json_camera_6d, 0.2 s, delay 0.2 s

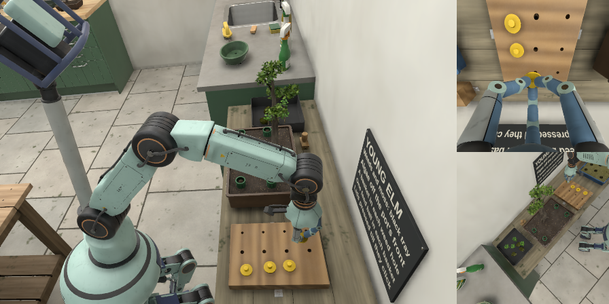R 209 233 847, 13 73 67, 53 -62 58, 8, tips 0 -13 146, 10 6 146, -10 6 147. Base. Camera 911, -12 -73 -68
{"arm": {"position": [0.209, 0.233, 0.847], "rotation": [-0.839, -0.285, 0.464, 0.530, -0.624, 0.575], "gripper": 0.008, "thumb": [0.000, -0.013, 0.146], "index": [0.010, 0.006, 0.146], "middle": [-0.010, 0.006, 0.147]}, "base": [0.000, 0.000, 0.000]}

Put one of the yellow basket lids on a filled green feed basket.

{"arm": {"position": [0.146, 0.156, 0.914], "rotation": [-0.838, -0.282, 0.466, 0.530, -0.623, 0.575], "gripper": 0.000, "thumb": [0.000, 0.002, 0.138], "index": [-0.008, -0.004, 0.134], "middle": [0.009, -0.006, 0.134]}, "base": [0.000, 0.000, 0.000]}
